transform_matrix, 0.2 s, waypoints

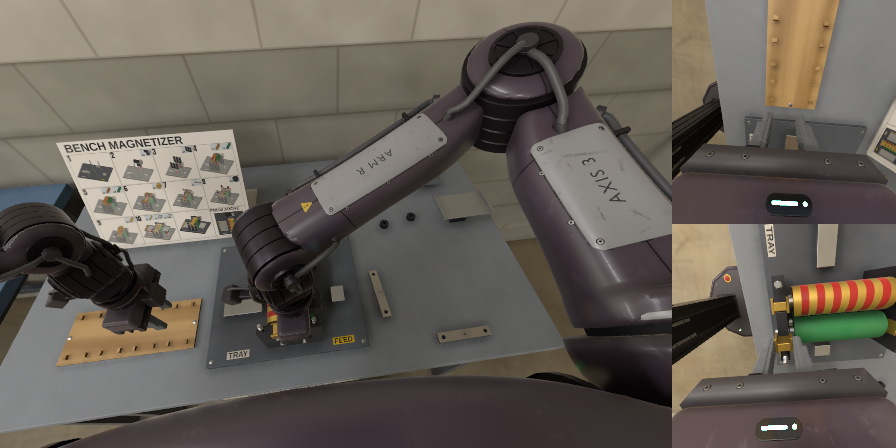R 293 43 973, 0 0 -100, 100 1 0, 25. L 349 328 942, 0 0 -100, 100 2 0, 33. Base. Camera 128 -6 1510, 58 -7 -81, -12 -99 0
right matrix: -0.015 1.000 -0.001 0.293 1.000 0.015 -0.002 0.043 -0.002 -0.001 -1.000 0.973; gripper: 0.025
left matrix: -0.019 1.000 0.002 0.349 1.000 0.019 -0.002 0.328 -0.002 0.002 -1.000 0.942; gripper: 0.033
base: 0.000 0.000 0.000

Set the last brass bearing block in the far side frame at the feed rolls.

right matrix: -0.015 1.000 -0.001 0.293 1.000 0.015 -0.002 0.042 -0.002 -0.001 -1.000 0.959; gripper: 0.020
left matrix: -0.019 1.000 0.002 0.349 1.000 0.019 -0.001 0.328 -0.001 0.002 -1.000 0.942
